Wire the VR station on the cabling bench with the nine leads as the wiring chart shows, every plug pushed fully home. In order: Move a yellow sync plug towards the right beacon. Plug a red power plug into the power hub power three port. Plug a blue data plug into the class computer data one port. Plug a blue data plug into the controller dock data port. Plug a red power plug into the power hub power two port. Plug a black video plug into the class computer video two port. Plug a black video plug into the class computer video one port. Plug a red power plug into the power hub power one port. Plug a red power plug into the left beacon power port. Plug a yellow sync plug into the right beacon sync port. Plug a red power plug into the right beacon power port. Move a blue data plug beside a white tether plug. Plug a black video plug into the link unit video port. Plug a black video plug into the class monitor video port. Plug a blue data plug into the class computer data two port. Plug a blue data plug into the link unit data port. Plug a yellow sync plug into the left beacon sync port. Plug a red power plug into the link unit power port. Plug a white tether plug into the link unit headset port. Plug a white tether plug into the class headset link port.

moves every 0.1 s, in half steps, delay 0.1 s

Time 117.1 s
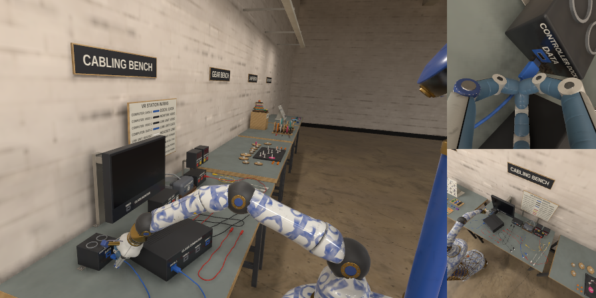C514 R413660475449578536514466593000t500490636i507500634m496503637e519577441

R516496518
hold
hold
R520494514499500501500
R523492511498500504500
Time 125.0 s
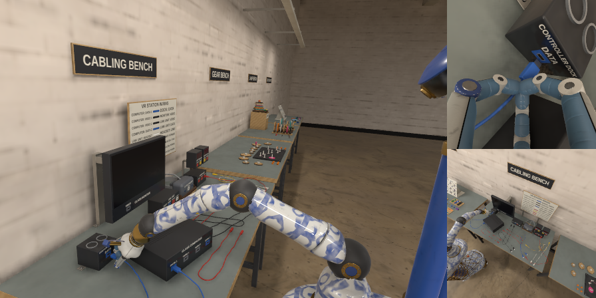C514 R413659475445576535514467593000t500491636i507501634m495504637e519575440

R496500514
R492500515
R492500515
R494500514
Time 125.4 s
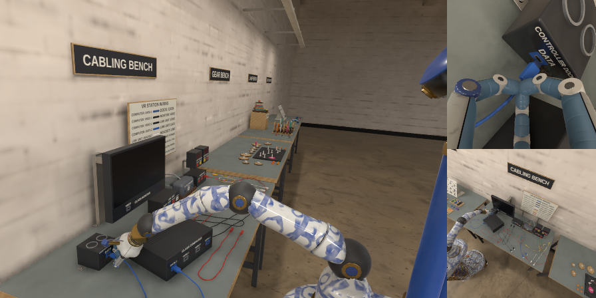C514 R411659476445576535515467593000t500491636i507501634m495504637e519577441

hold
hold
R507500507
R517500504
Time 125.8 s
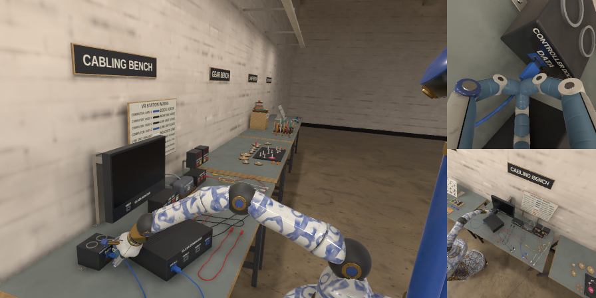C514 R411659476445576535515467593000t500491636i507501634m495504637e518578441

R523502501
R525500501
R518500505
R509500510
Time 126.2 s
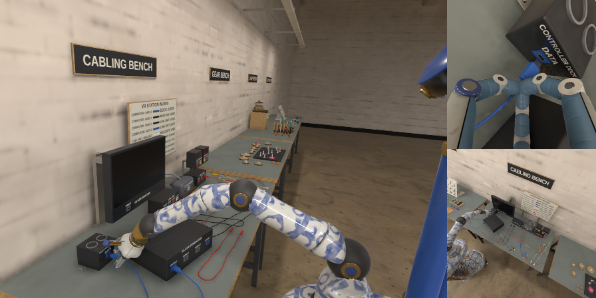C514 R413659475445576534513467594000t500491636i507501634m495504637e519575441

hold
hold
R504500513
R499500514
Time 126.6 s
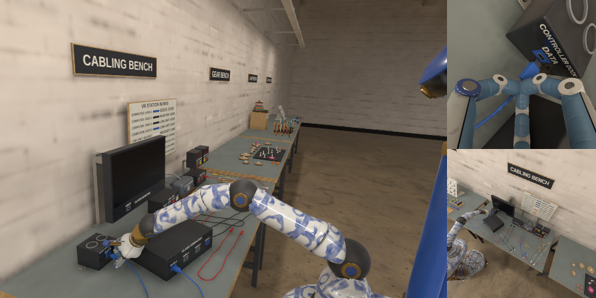C514 R413659475445576535514467593000t500491636i507501634m495504637e519575440

R495498515
R491500516499498499500
R492500515
R494500514
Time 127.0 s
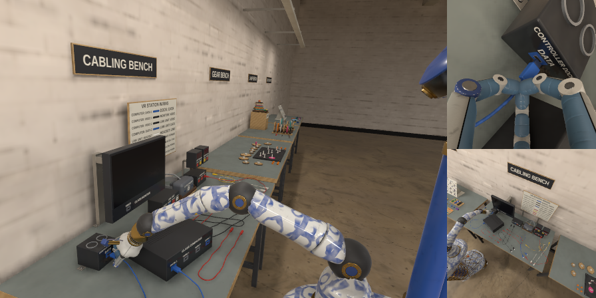C514 R411659476446576535515467593000t500491636i507501634m495504637e519578441

hold
hold
R505500506
R515500502
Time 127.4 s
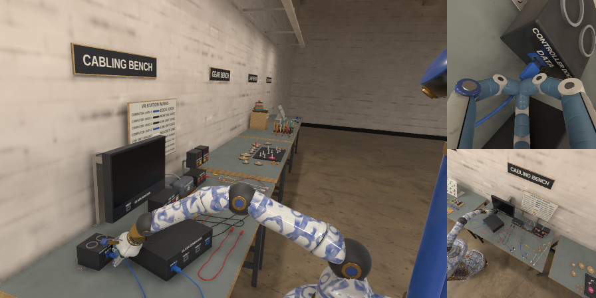C514 R411659476446576535515467593000t500491636i507501634m495504637e518579442

R523500501
R525500501
R518500505
R511500509
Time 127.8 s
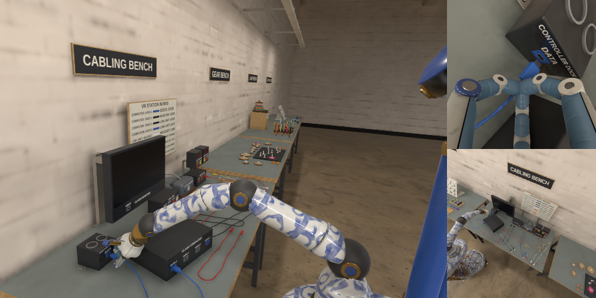C514 R413659475445576535514467594000t500491636i507501634m495504637e519575441

R509500510
R509500510
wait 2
R505500512
R499500514
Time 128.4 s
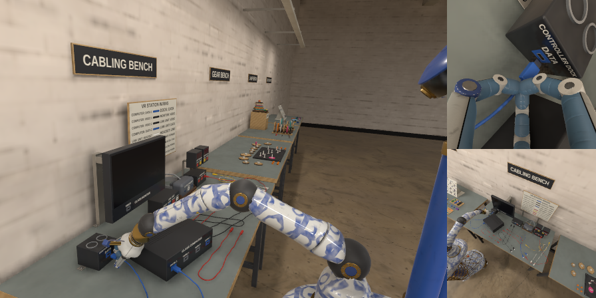C514 R413659475446577535514467594000t500491636i507501634m495504637e519575441

R495500515
R492500515
R491500514
R492500512
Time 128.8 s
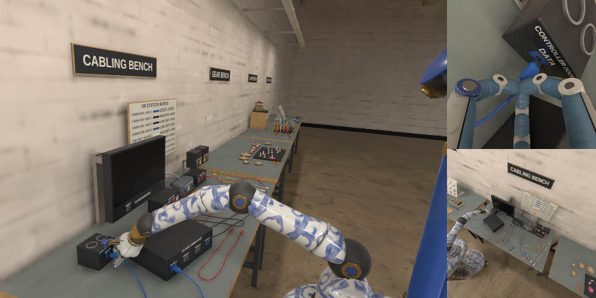C514 R411659476446576536515467593000t500491636i507501634m495504637e519578442

hold
hold
R501500504
R506500497
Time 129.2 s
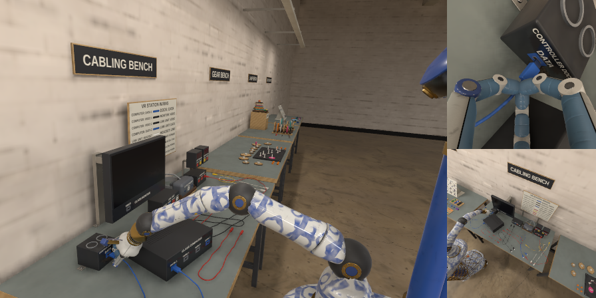C514 R411659476446577535515467593000t500491636i507501633m495504637e518579442

R509500489
R512500486
R506500489t500526476i471486468m528483462
R502502496499500499500t500523480i475488474m525484469
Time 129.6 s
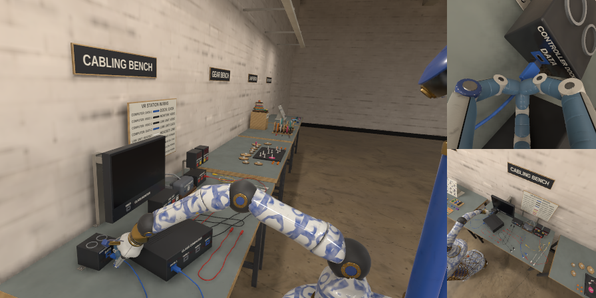C514 R412659475446576535514467593000t500491636i507501634m495504637e519576441

R500500500t500522481i476489476m523485471
hold
hold
hold
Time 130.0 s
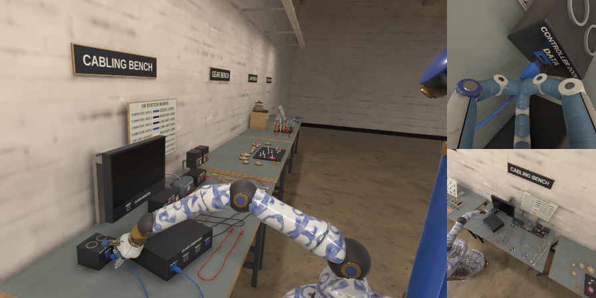C514 R413659474446577534514468594000t500491636i507501634m495504637e519576441

R507500499503498503500
R513500499503498506500
R504498502e501490489
R494500505
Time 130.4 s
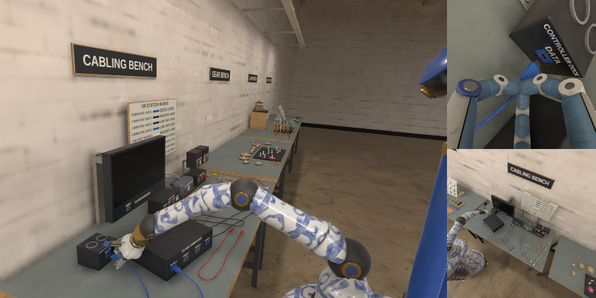C514 R414659474444575535514467593000t500491636i507501634m495504637e520574439

R493500504t500523480i475488474m525484469
Rt500522481i476489476m524485471
R500498500t500524478i474487472m526483467
Rt500522481i476488476m524484471
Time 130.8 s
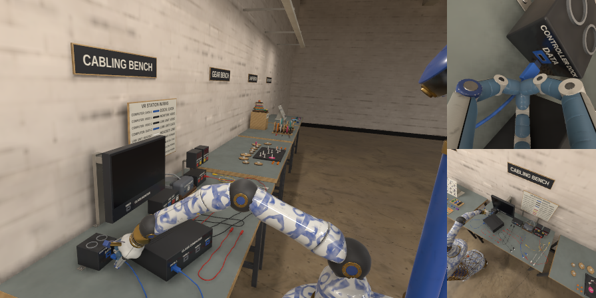C514 R413659474444575535514467593000t500492636i507502634m495505637e519575439

hold
R494498503
R490498504501500499500
R488500505
R488500505
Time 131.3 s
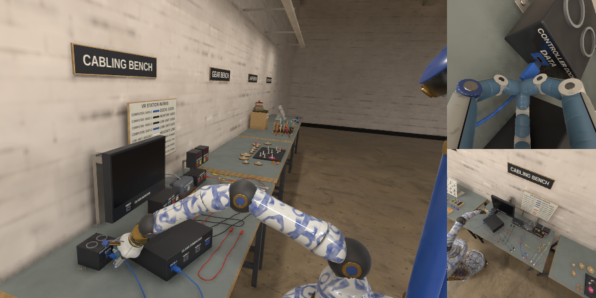C514 R412659475444575535514467593000t500492636i507501634m495505637e519576440

R490500504
R490500504t500523480i475488474m525484469
Rt500525477i473487470m527483465
Rt500526475i471485467m529482461
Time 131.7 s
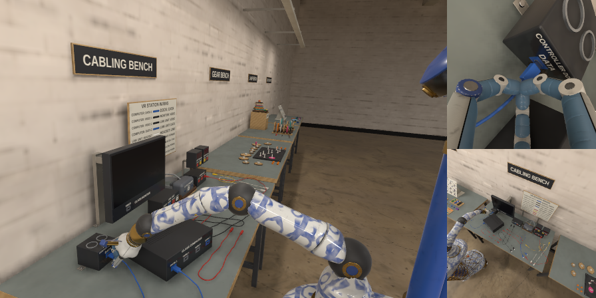C514 R410659475445576535514467593000t500492636i506502634m495505637e518578441

Rt500527474i470485465m529481459
hold
R493500504
R490500507
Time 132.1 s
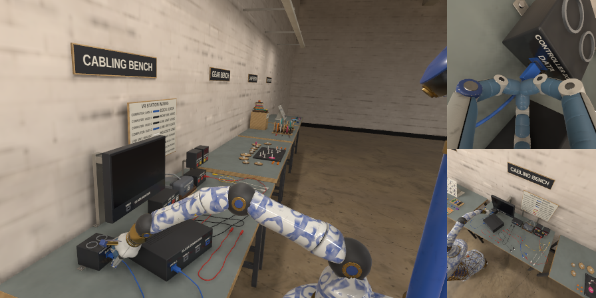C514 R410659475445576535514467593000t500492636i506502634m495505637e518579441

R487500506
R483500508
R481498509
hold
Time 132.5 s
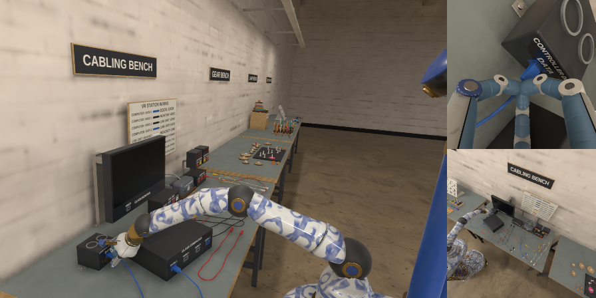C514 R409659475445576535514467593000t500492636i506502634m495505637e517580441

hold
R486500505
hold
hold
R487500506
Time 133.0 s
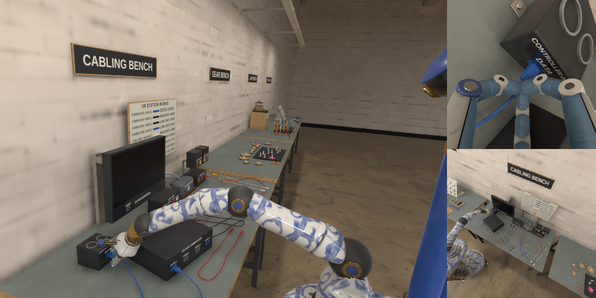C514 R409659476445576535514467593000t500492636i506502634m495505637e517581442

hold
R487500506
hold
R494500503
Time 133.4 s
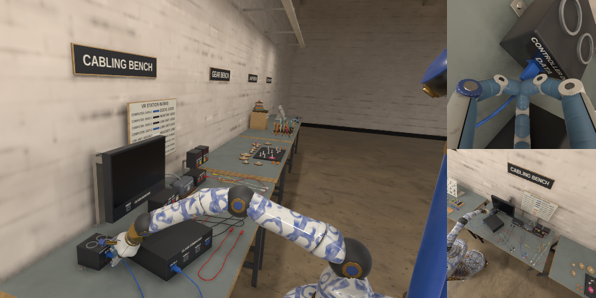C514 R409659476445576535513467593000t500492636i506502634m495505637e517581442

R503498500
R503500500
R503500500t500526475i471485467m528482461
Rt500523480i475487474m525483469
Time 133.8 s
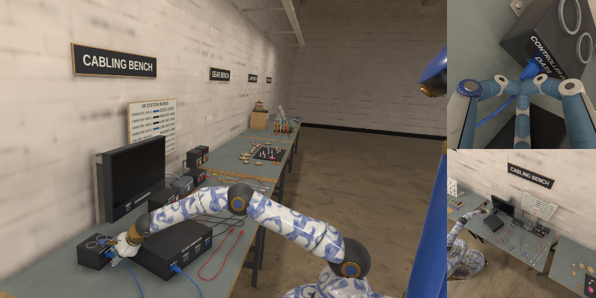C514 R409659476444575535514466593000t500492636i506502634m495505637e518579442

Rt500522481i476488476m524484471
Rt500522480i475488474m525484469
R499498501t500515486i482492483m517488478
R496498501t500500493i498500493m502497490
Rt500489497i509507498m489504495
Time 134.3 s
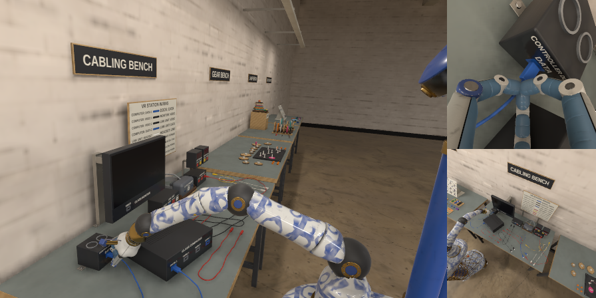C514 R409659476444575535514466593000t500492636i506502634m495505637e518579442

R503496497t500487499i512508500m488505497
R516478485t500488501i510507503m487506500
R531458478t500496500m488506501
R547440469m491506501
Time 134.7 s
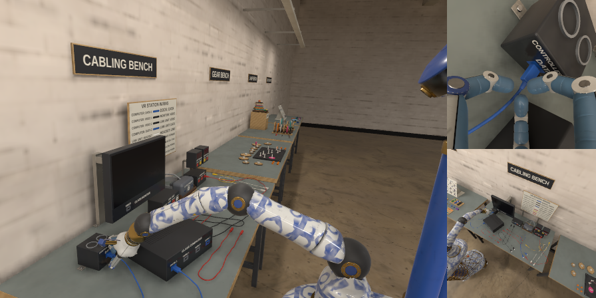C514 R409657474444575535514467593020t500480633i516509632m486507631e518577441

R560428465t500502500m493506501
R571426468m494506502e557406468
R577430472m500501501e564414469
R571440474m504498501e562428476
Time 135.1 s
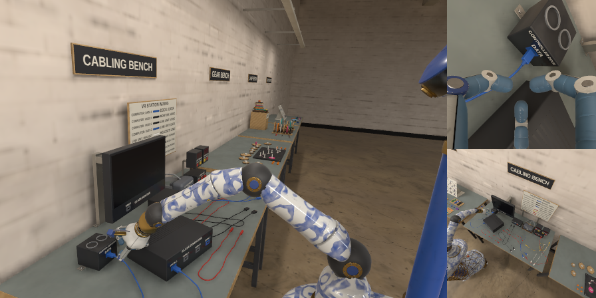C514 R421643468444575535514466593028t500480633i517510633m478513632e528558434

R559448479m505497500
R546460485
R533474489
R517486495m501499500
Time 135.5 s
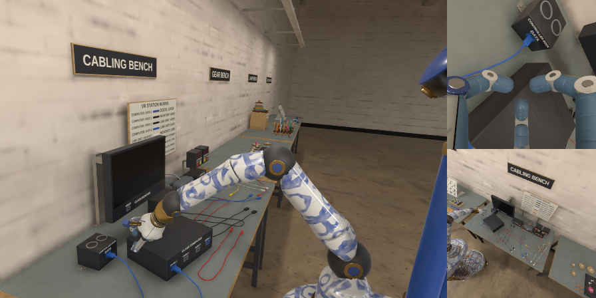C514 R434632463444575535514466593025t500480633i517510633m482511633e540545430

hold
hold
hold
B501499500
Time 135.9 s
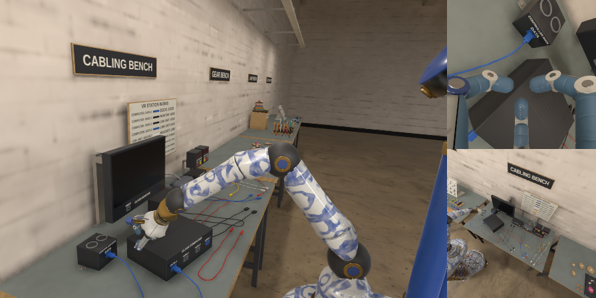C514 R436630462444575535514466593024t500480633i517510633m483510633e542543430

B505492500
R500500500 B513479499
B521468499
B524462498
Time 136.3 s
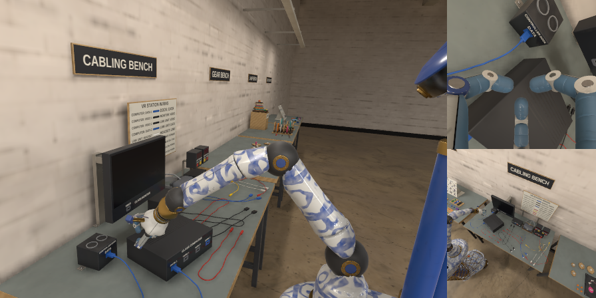C514 R435630467444575536514466593024t500480633i517510633m483510633e541543435

B522464498
B517473499
B509486500
hold
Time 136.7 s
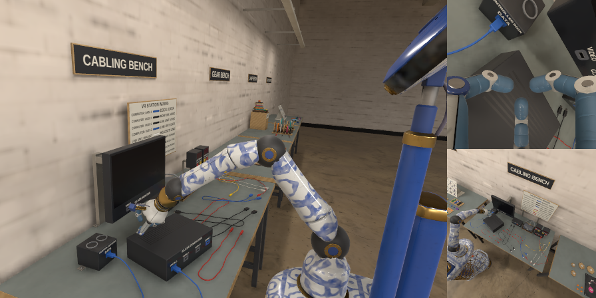C514 R431630485445575535514467593024t500480633i517510633m483510633e537543452

hold
hold
hold
hold
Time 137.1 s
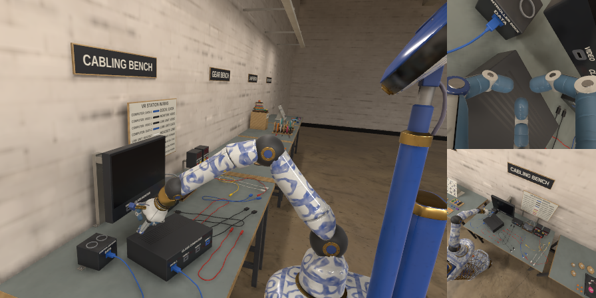C514 R431630486445575535514466593024t500480633i517510633m483510633e537543453

R521504511500508500500
R543510524499518499500
R561512532497528497500
R572512538497534497500
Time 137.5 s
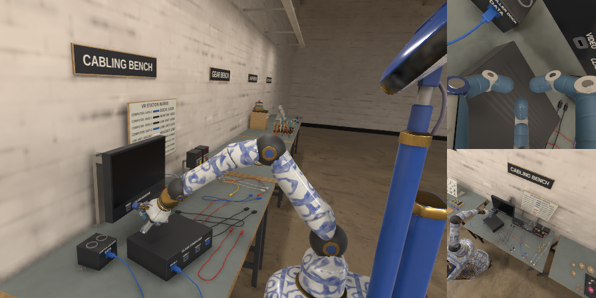C514 R437631490448576540522467592024t500480633i517510633m483510633e539541451

R578508542497536497500
R578506542497536497500
R577504544497536497500
R577502544497536497500
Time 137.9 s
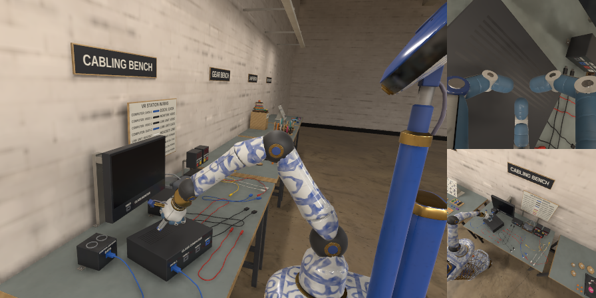C514 R452633498460577549543468585024t500480633i517510633m483510633e543539449

R580502544497536497500
R580502544497536497500e516490497
R580502544497536497500
R577500544497536497500
